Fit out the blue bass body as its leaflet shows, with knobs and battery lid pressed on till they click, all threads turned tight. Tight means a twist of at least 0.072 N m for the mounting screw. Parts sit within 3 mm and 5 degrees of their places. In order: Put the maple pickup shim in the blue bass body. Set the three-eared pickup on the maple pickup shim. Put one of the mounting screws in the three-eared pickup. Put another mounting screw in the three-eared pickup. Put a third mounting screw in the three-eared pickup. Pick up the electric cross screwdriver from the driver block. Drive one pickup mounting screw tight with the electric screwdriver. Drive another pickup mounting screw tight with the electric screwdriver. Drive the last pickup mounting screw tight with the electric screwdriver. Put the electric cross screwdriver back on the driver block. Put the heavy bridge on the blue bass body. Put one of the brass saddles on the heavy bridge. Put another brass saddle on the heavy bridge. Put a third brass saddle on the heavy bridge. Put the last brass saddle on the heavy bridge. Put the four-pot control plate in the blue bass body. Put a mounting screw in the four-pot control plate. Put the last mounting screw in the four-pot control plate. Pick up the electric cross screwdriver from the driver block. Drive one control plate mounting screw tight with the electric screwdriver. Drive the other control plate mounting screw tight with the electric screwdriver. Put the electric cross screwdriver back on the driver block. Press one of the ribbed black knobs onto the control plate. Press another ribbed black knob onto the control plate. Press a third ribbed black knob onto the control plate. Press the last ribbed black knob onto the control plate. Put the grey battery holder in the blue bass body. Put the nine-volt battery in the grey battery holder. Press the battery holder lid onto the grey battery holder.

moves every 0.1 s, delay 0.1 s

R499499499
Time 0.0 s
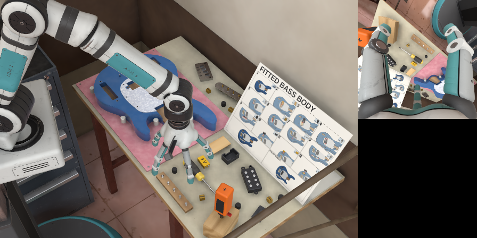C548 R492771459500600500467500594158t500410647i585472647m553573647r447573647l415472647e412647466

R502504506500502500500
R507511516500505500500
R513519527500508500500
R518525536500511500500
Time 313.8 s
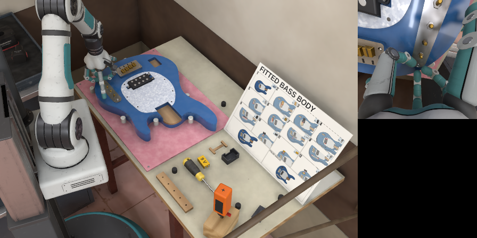C548 R411824600500600500400500508018t500483632i612464629m510513633r490514633l387464629e407687529

R506478491
R515476478500502500500
R524479465500503500500
R529482458500504500500
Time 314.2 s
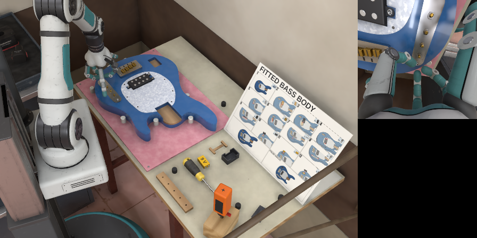C548 R415816593500600500401500511018t500483632i612464629m510513633r490514633l387464629e409680519

R530486456500504500500
R531488456500504500500
R531488456499504500500
R531488455499504499500
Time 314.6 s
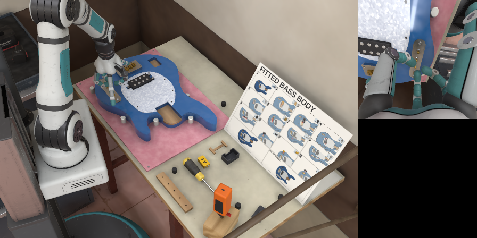C548 R429810574499600501401499517018t500483632i612464629m510513633r490514633l387464629e412673503

R531489456499504499500
R531489456499504500500
R531488456500504500500
R531488456500503499500
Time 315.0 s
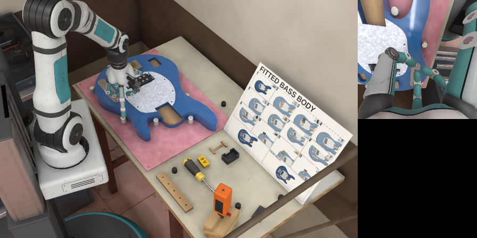C548 R442805555499600501403499523018t500483632i612464629m510513633r490514633l387464629e411670488

R531489456499503499500
R531489456499504499500
R531488455499504499500
R531488455499504500500
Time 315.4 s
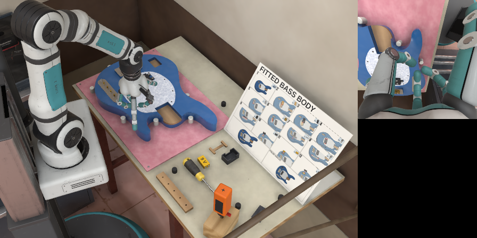C548 R457800533499600501404499529018t500483632i612464629m510513633r490514633l387464629e406668477

R531488456499504500500
R532488456499504499500
R532488456499504499500
R532489455499504499500
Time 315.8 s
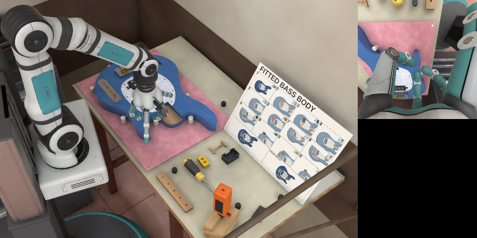C548 R470795514499600501406499535018t500483632i612464629m510513633r490514633l387464629e402668474

R532488455499504499500
R532488455499504500500
R532488456499504500500
R533489456499504499500
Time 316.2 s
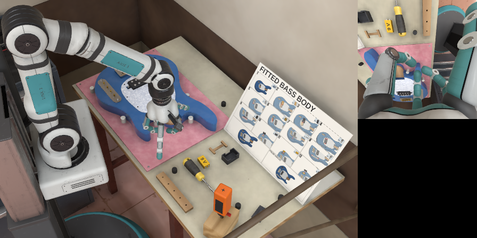C548 R482791497499600501409499540018t500483632i612464629m510513633r490514633l387464629e404668474

R533489455499504499500
R532488455499504500500
R532488455499504500500
R532488455499503500500
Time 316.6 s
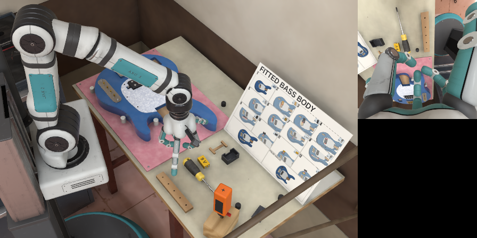C548 R497785475499600501412499547018t500483632i612464629m510513633r490514633l387464629e412668474

R532489456499503500500
R532489456499504499500
R532488455499504499500
R531488456499504500500
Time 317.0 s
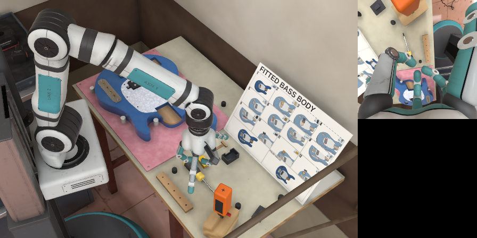C548 R511780456500600501414499551018t500483632i612464629m510513633r490514633l387464629e423670471

R530489457499504500500
R525491463499504499500
R519492471
R510495484500501500500
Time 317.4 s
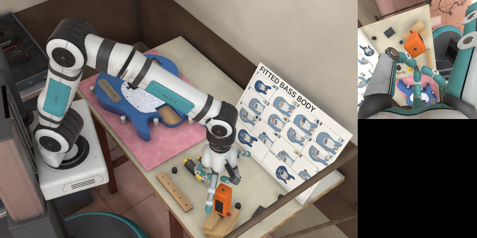C548 R522777441500600501417499556018t500483632i612464629m510513633r490514633l387464629e433674466

R503498495
hold
hold
hold
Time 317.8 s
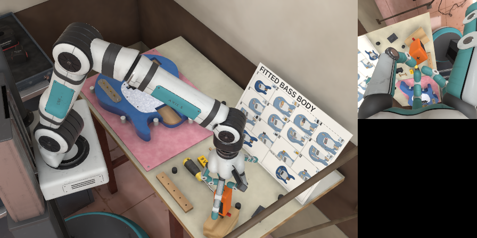C548 R524776438499600501417499556018t500483632i612464629m510513633r490514633l387464629e434674465

hold
hold
R498499501
hold
R499499500
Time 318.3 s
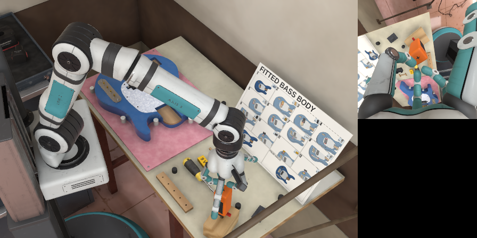C548 R523776439499600501417499556018t500483632i612464629m510513633r490514633l387464629e434674465

hold
hold
Rt500497503i499500501m502503502r498502502l501500501
Rt500482512i493502506m511515511r489515512l507502506
Rt500462517i483505513m526537518r474536518l517505513
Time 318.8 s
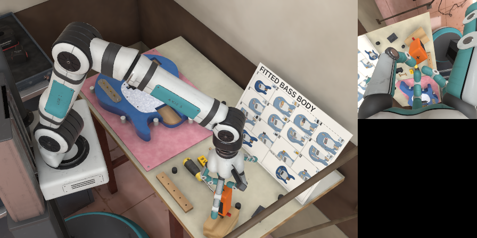C548 R524776439499600501417499556038t500472641i609465632m516521640r484522640l391465633e434674465

Rt500440512i477508515m537551512r463551512l523508515
Rt500445502i479507512m530541503r470541503l521507512
Rm520527495r480527495l513504506
hold
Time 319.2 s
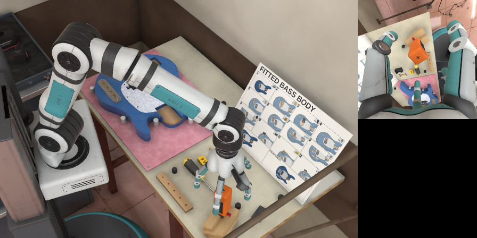C548 R524776439499600501417499556152t500414648i587472646m549567649r451567649l413472646e434674465

Rr496506498
hold
Rt500504500i497501500m499499499r502498499l502501499
Rt500514503i488504503m492489503r508490503l511504503
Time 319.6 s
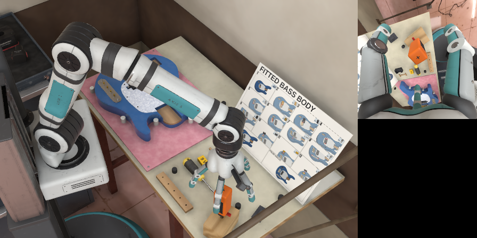C548 R524776439499600501417499556158t500411647i585473647m552572646r448572647l415472647e434674465

Rt500516505i483506505m489485505r510486505l517506505
Rt500516503i483506504m489485504r511485504l518506504
Rt500511501i486504502m492489502r508489502l513504502
Rt500507500m494493500r505493500l509503500
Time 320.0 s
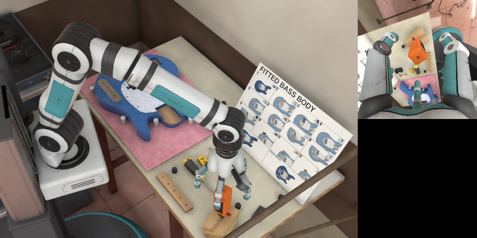C548 R524776439499600501417499556123t500431651i566479651m541556651r460556651l434479651e434674465

Rt500508499i493502499m496494499r504494499l507502499
Rt500508499i494502499m496495499r504495499l507502499
Rt500510498i494502499m496494499r504495499l507502499
Rt500511496i494502498m496495498r504495498l507502498
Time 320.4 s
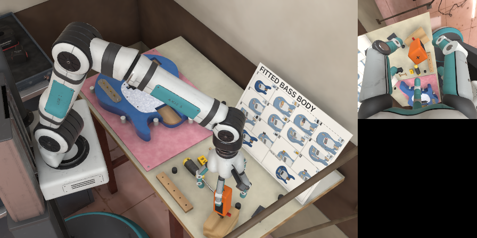C548 R524776439499600501417499556105t500441649i558481650m536549650r464549650l442481650e434674465

Rt500508497i494502498m496495498r503495498l506502498
Ri494502498m497495498r503495498l506502498
Rt500501500i495502498m497496498r503495498l505502498
Rt500501500i499501499m499498499r501499499l501500499
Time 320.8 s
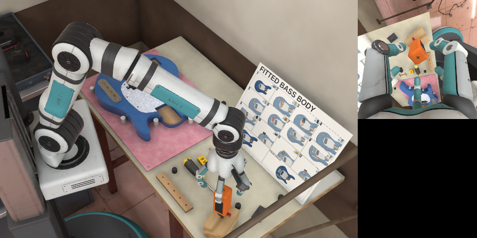C548 R524776439499600501417499556088t500449647i550484647m530542647r469542647l451484647e434674465

Rt500503500i497501499m498497499r502497499l503501499
Ri496501499m497497499r503497499l504501499
Rt500509498i486504497m492489497r508488497l514505497
Rt500501500i498500500m499499500r501499500l501500500
hold
